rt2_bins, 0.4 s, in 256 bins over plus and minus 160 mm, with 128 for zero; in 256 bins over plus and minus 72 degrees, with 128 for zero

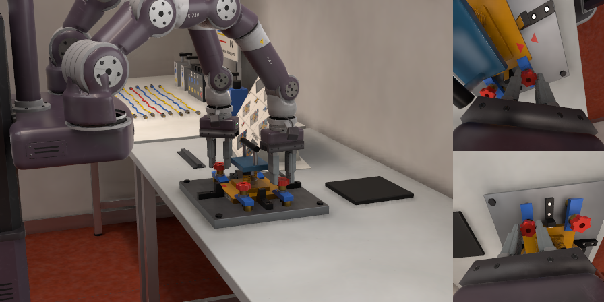R 517 -43 82, 1 0 -100, -100 -7 -1, 32. L 418 140 82, 0 0 -100, -81 58 0, 31. Base. Camera -137 -1584 592, 31 92 -26, 95 -32 -1

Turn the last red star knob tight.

0 128 128 127 128 128 44 255 128 128 128 129 128 44 254 128 128 128
